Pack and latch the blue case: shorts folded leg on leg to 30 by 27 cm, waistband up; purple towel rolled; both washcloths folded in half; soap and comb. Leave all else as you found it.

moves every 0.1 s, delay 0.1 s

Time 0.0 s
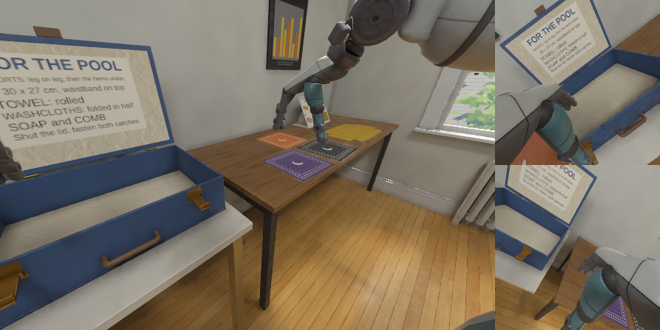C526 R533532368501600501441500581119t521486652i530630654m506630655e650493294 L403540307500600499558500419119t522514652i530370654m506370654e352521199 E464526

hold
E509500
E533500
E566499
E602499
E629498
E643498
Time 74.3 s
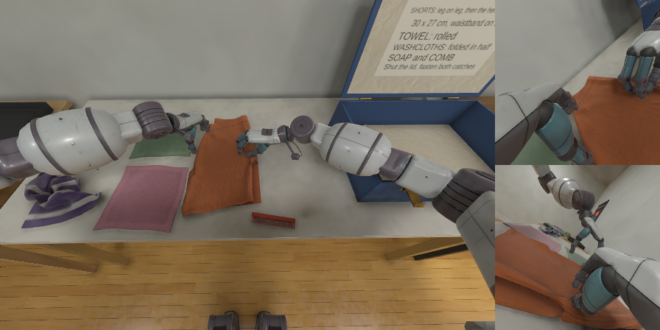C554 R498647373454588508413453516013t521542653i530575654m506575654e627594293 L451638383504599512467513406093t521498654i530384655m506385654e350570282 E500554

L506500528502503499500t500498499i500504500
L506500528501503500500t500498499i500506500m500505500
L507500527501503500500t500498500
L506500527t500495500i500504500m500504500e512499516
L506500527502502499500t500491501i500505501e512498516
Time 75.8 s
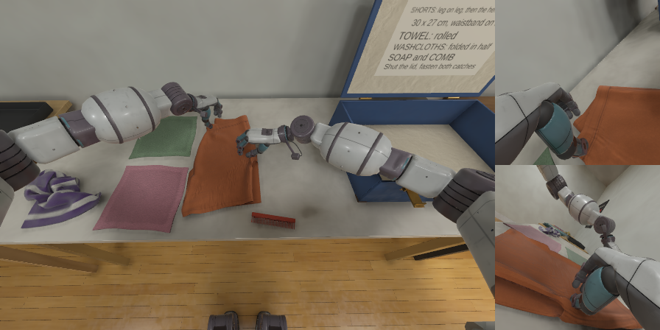C554 R498647373454588508413453516013t522542653i530575654m506575654e627594293 L460645419508599515458517411058t522480653i530403654m506400654e371574304 E500554

Lt500499500i500501500m500502500
Lt500501500i500499500
Lt500503500
Lm500501500
hold
L500503501
Rt497491501 L500508501e501500501
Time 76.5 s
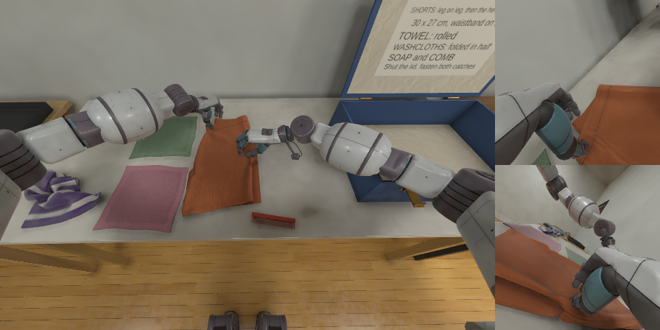C554 R498647373454588508413453516013t522542653i530575654m506575654e627594293 L461647421508598516458517411056t521480653i530404655m506404655e372575304 E500554

L500510500
Rt497491502 L500507500
hold
hold
hold
L501503503
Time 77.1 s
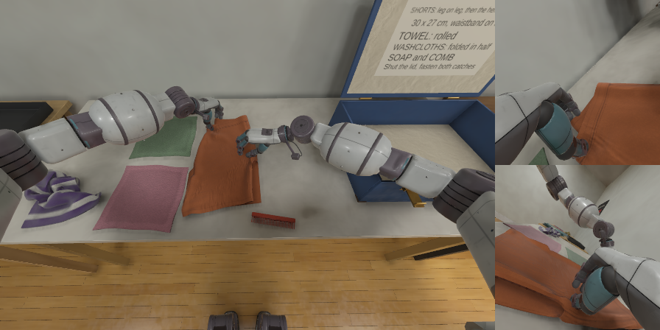C554 R498647373454588508413453516013t521542653i530575654m506575654e627594293 L461649421508598516458517411055t521479653i530404655m506404655e373575305 E500554

L503503505
L505503508t500501501
L506503510
L507503513
L509503514t501498500
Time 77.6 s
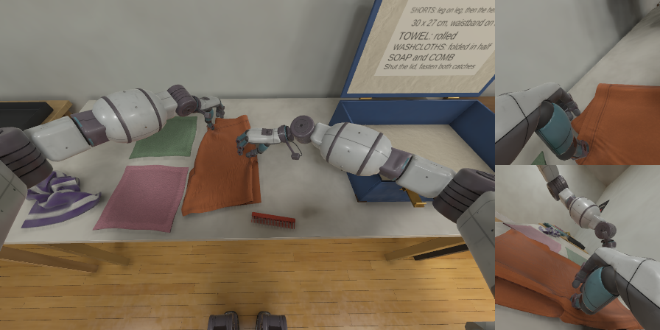C554 R498647373454588508413453516013t521542653i530575654m506575654e627594293 L462649423508599515458517411058t521483654i530404655m506404655e375575307 E500554

L509503515t501497500
L509503514
L508503513t501496499
Rt498491501 L507503512
L506502510t501495499
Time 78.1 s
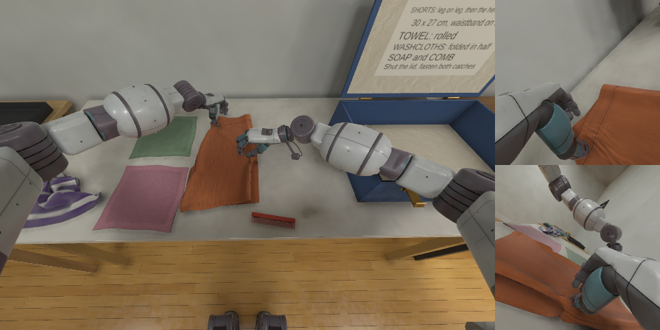C554 R498647373454588508413453516013t521542653i530575654m506575654e627594293 L466649429508599515458517411058t521482654i530404655m506404655e381575311 E500554

L504502508
hold
Rt499491502 Lt500497500
hold
hold
